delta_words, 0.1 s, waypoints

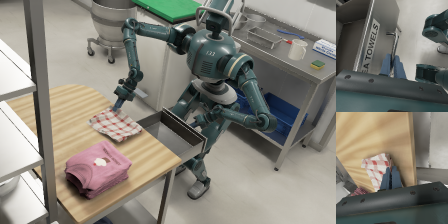R -124 1067 1460, -41 82 -39, 60 57 56, 3. L 283 1182 1515, -71 70 4, 59 57 58, 10. Base. Camera 1892, 8 58 81, 99 -14 0

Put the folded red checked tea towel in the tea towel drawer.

R up 1 tipaway 0 close 3 L right 13 up 5 away 12 tipaway 2 cw 1 tipright 1 close 2 B501500500
